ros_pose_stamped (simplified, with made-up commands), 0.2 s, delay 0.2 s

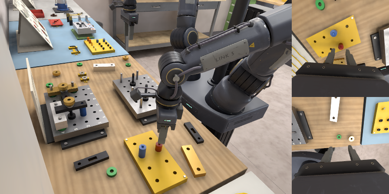R 285 -382 172, 0 0 -100, 0 -100 0, 50. L 449 242 91, 0 0 -100, -48 -88 0, 35. Base. Camera 733 600 540, -42 -70 -57, -88 46 8
right_pose: {position: {x: 0.2853, y: -0.3816, z: 0.1725}, orientation: {x: -1.000, y: -0.001, z: 0.002, w: 0.001}}
right_gripper: {position: 0.0503}
left_pose: {position: {x: 0.4492, y: 0.2422, z: 0.0905}, orientation: {x: 0.968, y: -0.249, z: 0.000, w: 0.001}}
left_gripper: {position: 0.0345}
base: {forward: 0.0000, left: 0.0000, turn_left: 0.000}

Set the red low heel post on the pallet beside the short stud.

right_pose: {position: {x: 0.2851, y: -0.3816, z: 0.1725}, orientation: {x: -1.000, y: -0.001, z: 0.002, w: 0.001}}
left_pose: {position: {x: 0.4486, y: 0.2415, z: 0.0700}, orientation: {x: 0.969, y: -0.249, z: 0.002, w: -0.001}}
base: {forward: 0.0002, left: -0.0001, turn_left: 0.000}
